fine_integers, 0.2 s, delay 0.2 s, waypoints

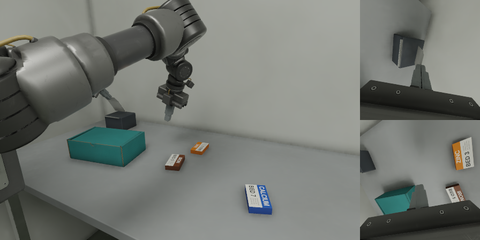R 692 -225 140, 15 32 -93, -15 -93 -34, 0. L 830 153 181, 69 -12 -71, 70 -12 70, 0. Base. Camera -129 -592 403, 89 34 -29, 35 -94 -4
69175,-22502,13954,-27820,2537,-1736,0,82993,15279,18092,18888,15842,6558,0,0,0,0

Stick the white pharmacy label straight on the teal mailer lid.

69372,-22880,14114,-27913,2062,-1744,0,82943,15257,18046,18833,15880,6495,40,-1,0,1
